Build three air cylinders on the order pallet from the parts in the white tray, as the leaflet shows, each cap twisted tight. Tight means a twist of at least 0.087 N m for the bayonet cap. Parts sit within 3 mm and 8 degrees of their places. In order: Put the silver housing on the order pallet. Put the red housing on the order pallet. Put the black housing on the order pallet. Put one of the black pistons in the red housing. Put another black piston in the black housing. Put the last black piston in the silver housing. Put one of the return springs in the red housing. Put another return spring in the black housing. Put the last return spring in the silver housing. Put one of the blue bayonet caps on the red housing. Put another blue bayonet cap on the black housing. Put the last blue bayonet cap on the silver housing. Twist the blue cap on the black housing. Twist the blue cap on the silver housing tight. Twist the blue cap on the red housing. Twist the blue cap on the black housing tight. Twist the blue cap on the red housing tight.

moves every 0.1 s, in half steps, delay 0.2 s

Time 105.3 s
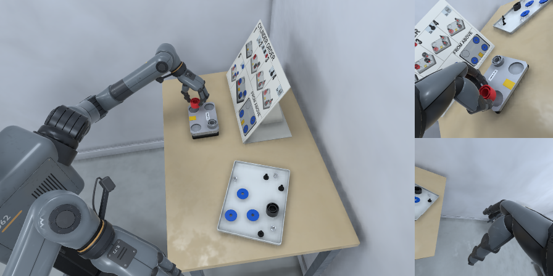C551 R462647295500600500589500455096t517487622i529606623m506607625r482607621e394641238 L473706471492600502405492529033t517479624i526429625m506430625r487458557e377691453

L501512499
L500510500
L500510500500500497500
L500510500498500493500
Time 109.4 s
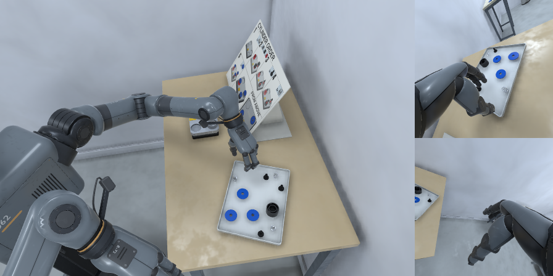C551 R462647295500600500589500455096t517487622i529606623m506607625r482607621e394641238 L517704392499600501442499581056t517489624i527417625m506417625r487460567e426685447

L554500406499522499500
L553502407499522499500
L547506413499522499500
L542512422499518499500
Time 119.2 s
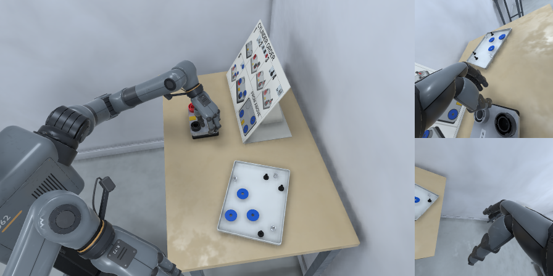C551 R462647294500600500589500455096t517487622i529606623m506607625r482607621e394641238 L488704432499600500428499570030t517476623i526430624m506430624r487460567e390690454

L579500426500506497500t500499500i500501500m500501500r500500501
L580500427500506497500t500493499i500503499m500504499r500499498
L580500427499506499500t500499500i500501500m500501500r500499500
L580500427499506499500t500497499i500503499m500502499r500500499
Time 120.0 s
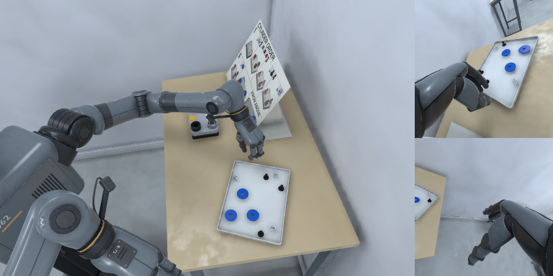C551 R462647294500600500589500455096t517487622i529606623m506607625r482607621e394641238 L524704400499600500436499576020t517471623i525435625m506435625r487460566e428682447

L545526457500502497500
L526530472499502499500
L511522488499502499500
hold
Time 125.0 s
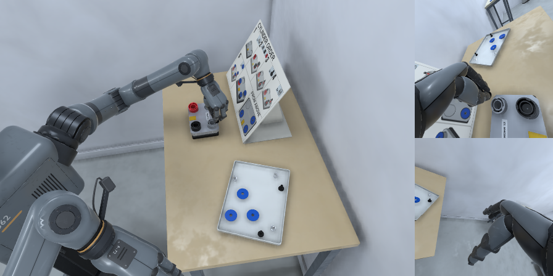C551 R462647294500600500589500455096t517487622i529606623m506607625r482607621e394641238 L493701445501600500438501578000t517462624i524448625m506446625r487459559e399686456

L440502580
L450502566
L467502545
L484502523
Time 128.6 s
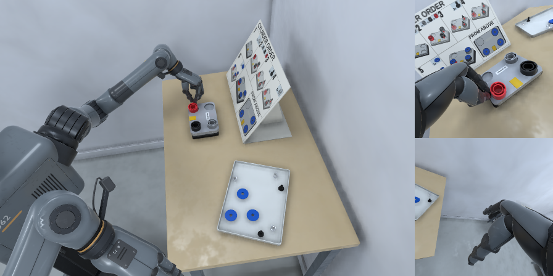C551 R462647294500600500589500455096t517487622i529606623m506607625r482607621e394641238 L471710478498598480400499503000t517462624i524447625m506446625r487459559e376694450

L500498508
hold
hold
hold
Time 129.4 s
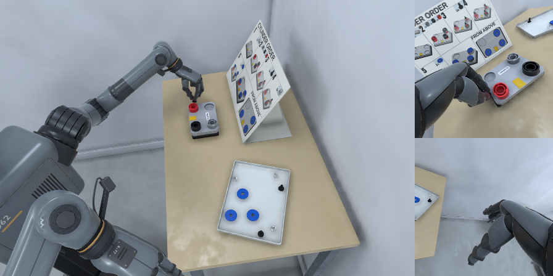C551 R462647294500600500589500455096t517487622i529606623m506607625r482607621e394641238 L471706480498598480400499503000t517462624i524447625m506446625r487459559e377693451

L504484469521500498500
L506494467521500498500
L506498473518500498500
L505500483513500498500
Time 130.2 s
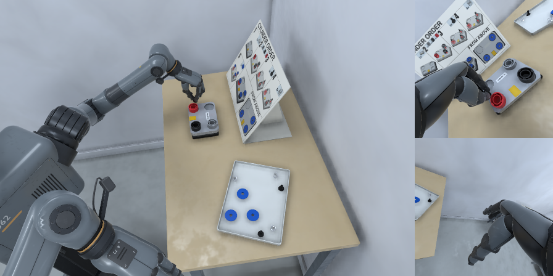C551 R462647294500600500589500455096t517487622i529606623m506607625r482607621e394641238 L473701472500600500400500503000t517462624i524447625m506446625r487459559e373693451

L489516482501500531500
L498518487501500534500
L504516496501500531500
L506512500501500520500
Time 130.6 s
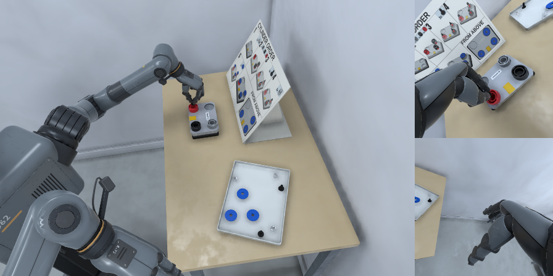C551 R462647294500600500589500455096t517487622i529606623m506607625r482607621e394641238 L471704470486599500401486503000t517462624i524447625m506446625r487459559e375690453

L503510500
L500510500
L499508499501500496500
L496508499501500484500i500503499
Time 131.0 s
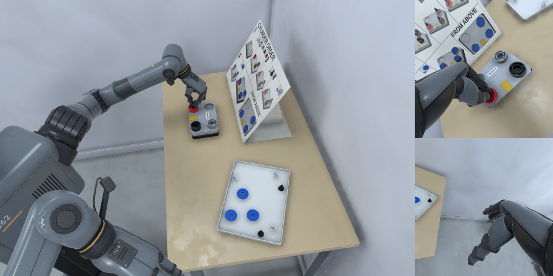C551 R462647294500600500589500455096t517487622i529606623m506607625r482607621e394641238 L472707470474596500404474503000t517462624i524447625m506446625r487459559e380686457

L492506500499500472500
L487504502499500466500
L486504501497500468500
L492502500499500480500
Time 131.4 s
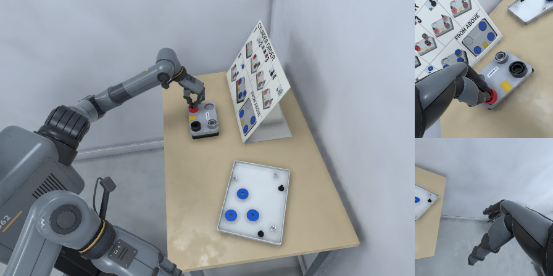C551 R462647294500600500589500455096t517487622i529606623m506607625r482607621e394641238 L471708470491600500400491503000t517462624i524447625m506446625r487459559e372692451

hold
hold
hold
Lt500496499m500503499
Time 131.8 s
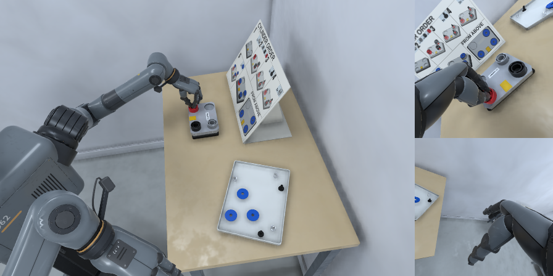C551 R462647294500600500589500455096t517487622i529606623m506607625r482607621e394641238 L470708470500600500400500503000t517462624i524447625m506446625r487459559e368695447

Lt500498500i500501500m500501500
Lt500501500i500499500m500499500
Lt500501500i500498500m500499500
Lt500502500i500497500m500498500
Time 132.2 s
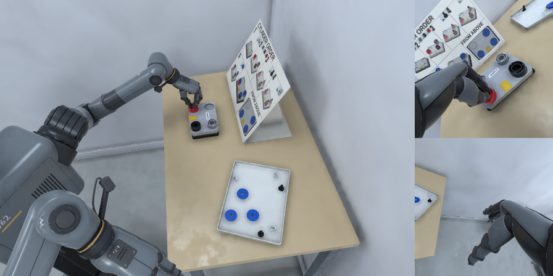C551 R462647294500600500589500455096t517487622i529606623m506607625r482607621e394641238 L470708470500600500400500503000t517463624i524447625m506445625r487459559e369695447

Lt500502500i500497500m500497500
Lt500505500i501491501m500494500r500500501
Lt500506500i501492500m500494500r500501504
Lt500506500i501492500r500501505
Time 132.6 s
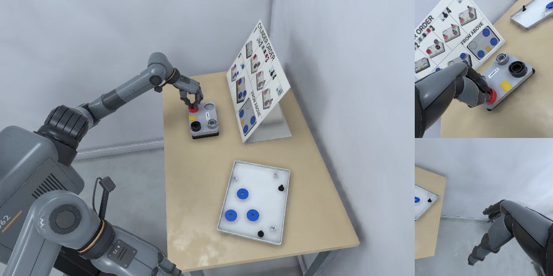C551 R462647294500600500589500455096t517487622i529606623m506607625r482607621e394641238 L470708470500600500400500503006t517465624i524443625m506442625r487459560e369695447

Lt500505500i500495499r500501505
Lt500501500
Lt500499500r500500502
L500498497t500502500i500498500m500496500
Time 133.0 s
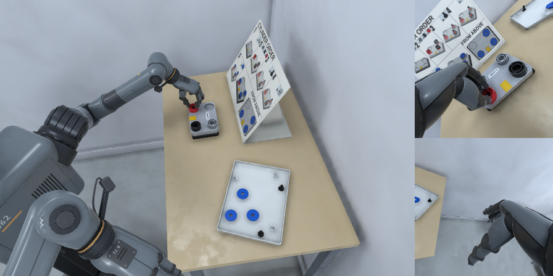C551 R462647294500600500589500455096t517487622i529606623m506607625r482607621e394641238 L470708470500600500400500503017t517470624i525436624m506438625r487460565e369695447

L504484490m500495500
L509472476e507490510
L523478445500502500500m500499500e512494508
L533492416500504500500
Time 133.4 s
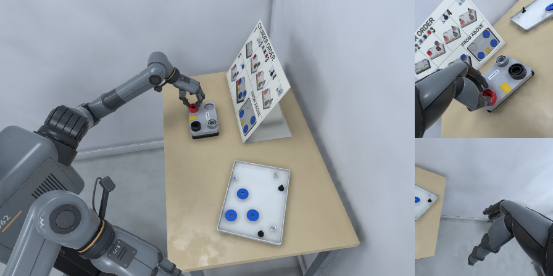C551 R462647295500600500589500455096t517487622i529606623m506607625r482607621e394641238 L471705467500600500400500503022t517472624i525434624m506433625r487460566e369694448

L540498403500504500500
L540498401500504500500
L540498401499504499500
L538500402499504499500
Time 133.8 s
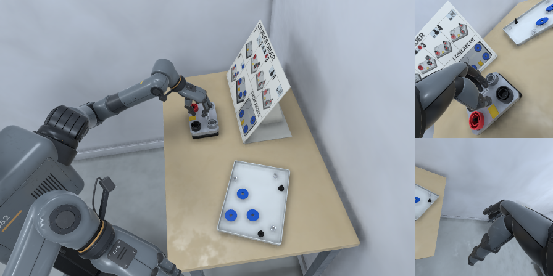C551 R462647294500600500589500455096t517487622i529606623m506607625r482607621e394641238 L479704450500600500400500505022t517472624i525434624m506434625r487460566e373695449

L538500402500504500500
L540500401500504500500
L541500402500504500500
L540500403500504500500
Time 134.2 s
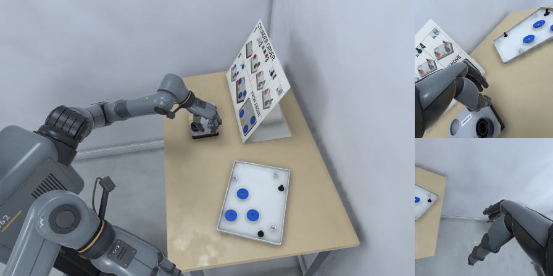C551 R462647294500600500589500455096t517487622i529606623m506607625r482607621e394641238 L489704426500600500400500509022t517472624i525434624m506434625r487460566e387696450

L540498403499504499500
L538498402499504499500
L538498402499504499500
L540500403500504500500
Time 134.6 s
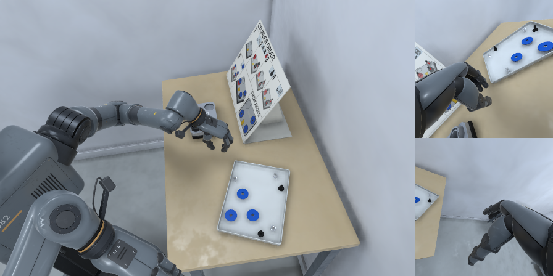C551 R462647294500600500589500455096t517487622i529606623m506607625r482607621e394641238 L497704407500600500401500511022t517472624i525434624m506434625r487460566e399695450

L541500402500504500500
L540500401499504499500
L538498402499504499500
L538498402499504499500
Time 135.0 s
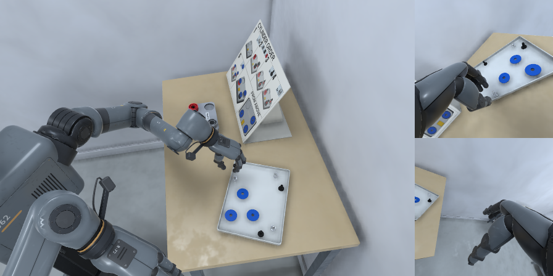C551 R462647294500600500589500455096t517487622i529606623m506607625r482607621e394641238 L506704385499600501401499514022t517472624i525434624m506434625r487460566e418693445

L540498403499504499500
L538500402499504499500
L538502402499504499500
L538504405499506499500
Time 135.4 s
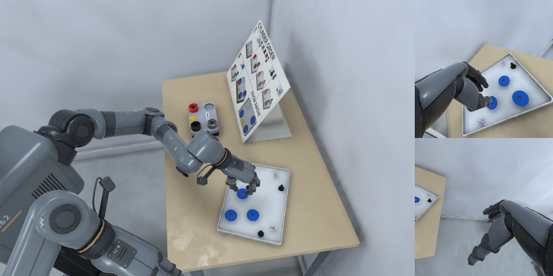C551 R462647294500600500589500455096t517487622i529606623m506607625r482607621e394641238 L515704364500600501401499516022t517472624i525434624m506434625r487460566e435692433

L534510412
L531518422
L522528444499502499500
L511532467
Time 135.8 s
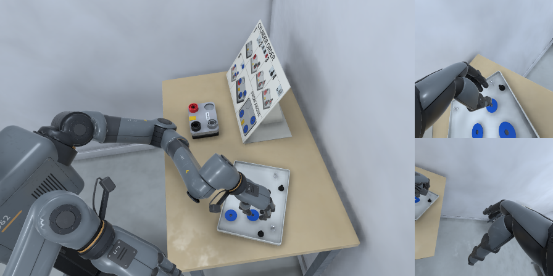C551 R462647294500600500589500455096t517487622i529606623m506607625r482607621e394641238 L523706344500600501402500519022t517472624i525434624m506434625r487460566e447691418

L504522487497502500500
L500506497
hold
hold
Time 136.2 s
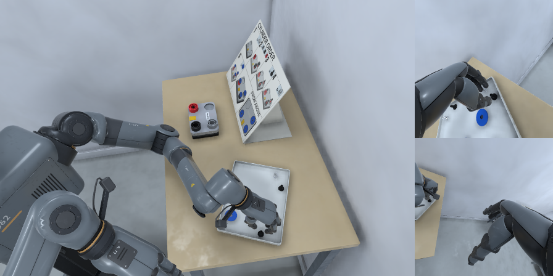C551 R462647294500600500589500455096t517487622i529606623m506607625r482607621e394641238 L526711338500600500402500520022t517472624i525434624m506434625r487460566e449692411

L501518496
L500536494
L500536497
L500524500
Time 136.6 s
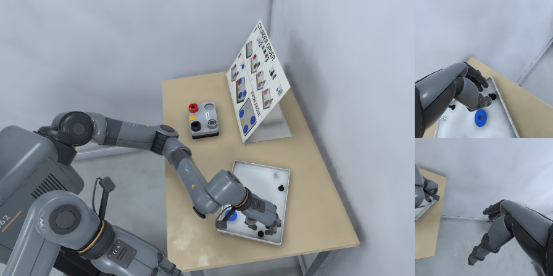C551 R462647294500600500589500455096t517487622i529606623m506607625r482607621e394641238 L526713337500600500402500520022t517472624i525434624m506434625r487460566e449692411

L500512500
hold
L500500500
Lt500497500i500502500m500503500
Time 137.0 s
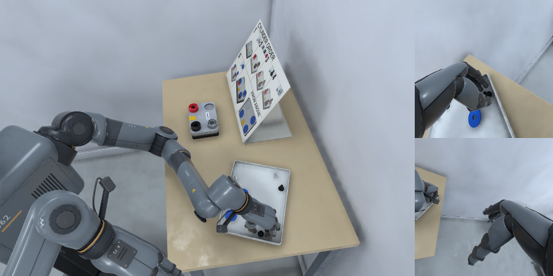C551 R462647294500600500589500455096t517487622i529606623m506607625r482607621e394641238 L526718337500600500402500520022t517472624i525434624m506434625r487460566e447694411

Lt500495500i500504500m500505500
Lt500495500m500506500
Lt500495500i500504500m500506500
Lt500495500i500504500m500506500
Lt500495500i500504500m500506500
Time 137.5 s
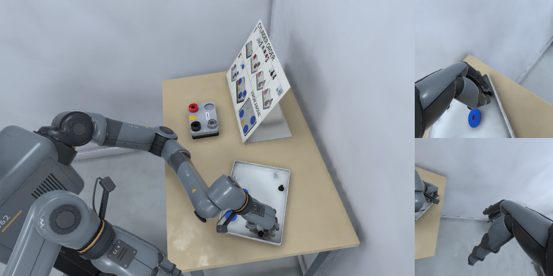C551 R462647294500600500589500455096t517487622i529606623m506607625r482607621e394641238 L526718337500600500402500520013t517468624i525438624m506439625r487460566e447694411

Lt500495500i500504500m500506500
Lt500495500i500504500m500505500
Lt500495500i500505500
Lt500497499i500501500m500502499
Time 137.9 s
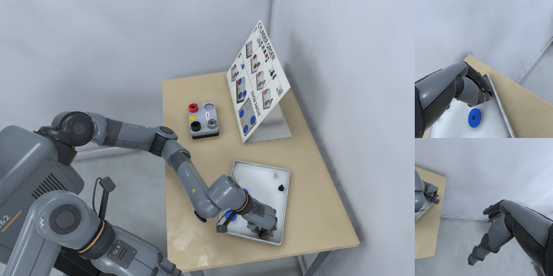C551 R462647294500600500589500455096t517487622i529606623m506607625r482607621e394641238 L526718337500600500402500520001t517462624i524442625m506446625r487460566e447694411

Lt501494498i500502499m500503498r500500498
Lr500500497
Lt501493498i500504499m500504499
L500502500i500505499r500500497
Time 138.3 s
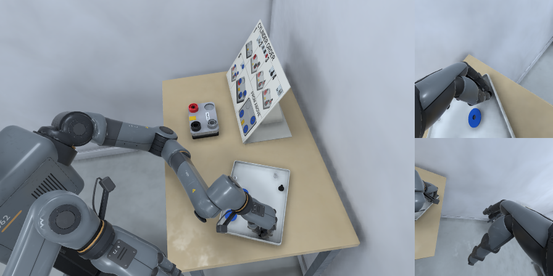C551 R462647294500600500589500455096t517487622i529606623m506607625r482607621e394641238 L526718337500600500402500520000t517461624i524443625m506448625r487460565e447694411

hold
hold
L500474500m500501499r500499498
L499446501e516480504
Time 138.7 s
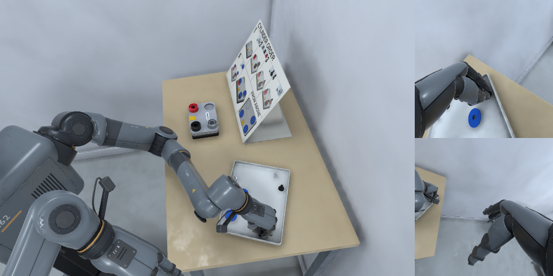C551 R462647294500600500589500455096t517487622i529606623m506607625r482607621e394641238 L526718337500600500402500520000t517460624i524444625m506450625r487460562e447694411

L492430517
L482432538500502500500
L470452565500504500500
L461476587501504501500
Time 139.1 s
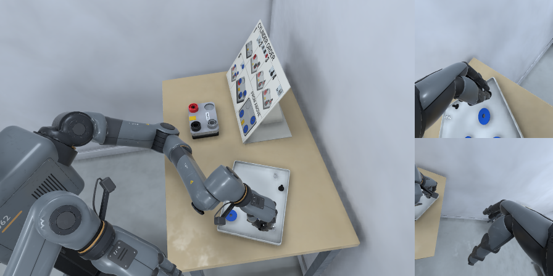C551 R462647294500600500589500455096t517487622i529606623m506607625r482607621e394641238 L525707340500600500402500520000t517460624i524443625m506450624r487459560e450691412

L457490597501504501500
L456498601500506500500
L455502602
L455502602501504501500
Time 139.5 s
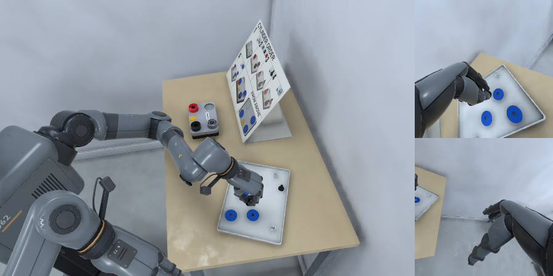C551 R462647295500600500590500455096t517487622i529606623m506607625r482607621e394641238 L516701358501600500403501524000t517460624i524443625m506450624r487459560e442691427

L455502602500506503500
L455502602500506503500
L455502602501504501500i500505498m500501500r500500499
L455500602501504501500
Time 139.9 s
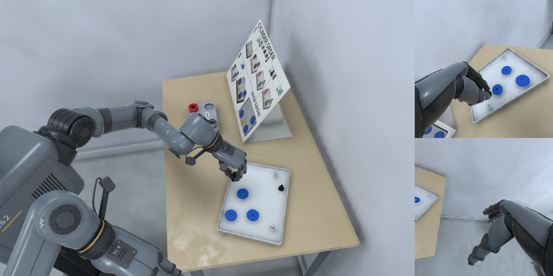C551 R462647294500600500590500455096t517487622i529606623m506607625r482607621e394641238 L506701381501600499404501528000t517460624i524443625m506450624r487459560e425692442

L455500602501504501500
L455502602501504501500
L455504602501504501500
L455502602501504501500
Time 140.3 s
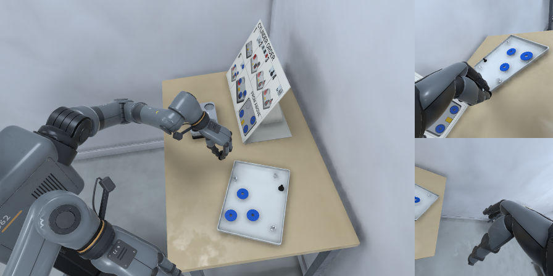C551 R462647294500600500589500455096t517487622i529606623m506607625r482607621e394641238 L496701403501600500405501531000t517460624i524444625m506450625r487459559e405693450

L456502604500504500500
L456502604500506500500
L456502601
L459500595500504503500
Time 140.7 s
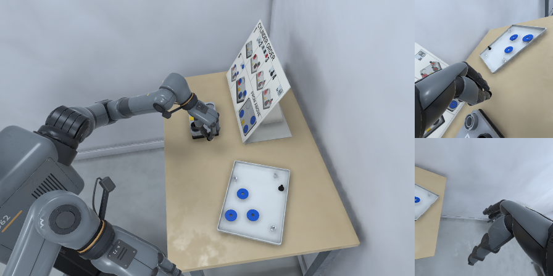C551 R462647294500600500589500455096t517487622i529606623m506607625r482607621e394641238 L486702425501600499406501534000t517460624i524444625m506450625r487459559e388695451

L466500575
L477500552501502501500
L488500527m500501500
Lt500495499i500504499m500500499r500500501
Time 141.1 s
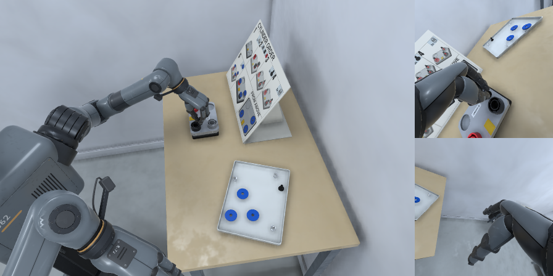C551 R462647295500600500589500455096t517487622i529606623m506607625r482607621e394641238 L478702443500600499407500537000t517460624i524444625m506450625r487459559e377694450

L500500500
hold
L499502499500500503500t501495498m500501500r500500501
L491508495506500514500
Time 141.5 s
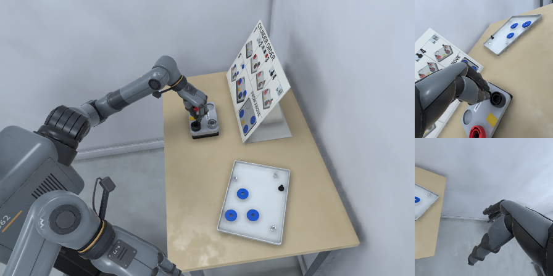C551 R462647294500600500589500455096t517487622i529606623m506607625r482607621e394641238 L477702446500600500407500537000t516460624i524443625m506449624r487459560e376694450

L487514491513500528500
L495514490514500532500
L504514496511500529500
L504512498506500517500
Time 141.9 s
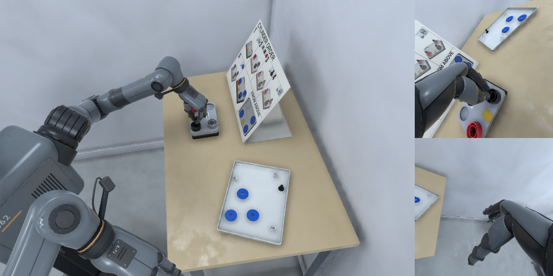C551 R462647294500600500589500455096t517487622i529606623m506607625r482607621e394641238 L474704444486599506408485537000t516460624i524443625m506449625r487459561e378690453

L501510499i500505498
L501508499
L500508500500500497500
L496508502494500486500
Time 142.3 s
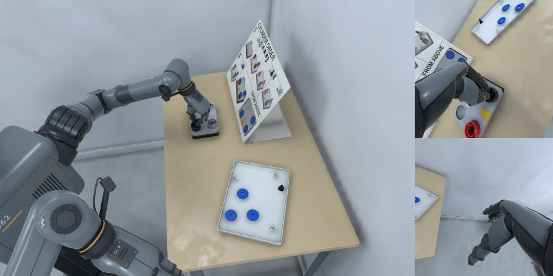C551 R462647294500600500589500455096t517487622i529606623m506607625r482607621e394641238 L475706444476597509410474536000t516460624i524444625m506449625r487459561e383686457

L492508503489500474500
L487506505487500469500
L487504505487500469500
L493502502492500482500
